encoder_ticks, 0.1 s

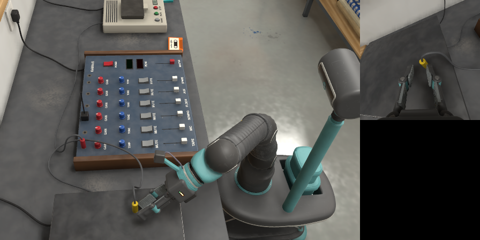R joints -51 25 39 -31 71 59, 583 459 184, 79 19 -59, -3 -94 -34, 30. Torso joints 137. Camera 601 923 1008, -12 -67 -73, -99 11 7
1473,2327,2493,1699,2860,2724,30,137

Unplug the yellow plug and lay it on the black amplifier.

1466,2310,2519,1693,2855,2735,30,137
